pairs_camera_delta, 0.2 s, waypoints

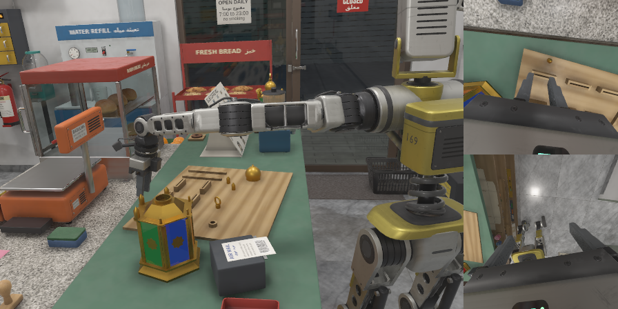R 660 -345 1398, 5 94 34, 98 -11 16, 110. L -270 108 1186, -15 92 37, 26 -32 91, 30. Base. Camera 603, -5 -94 -34

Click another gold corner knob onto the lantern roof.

R: position x=+0 y=+0 z=+0 | L: position x=-14 y=+16 z=+32 rotation rx=+1.3 ry=-6.6 rz=+0.3 | base forward=+0 left=+0 turn_left=+0.0
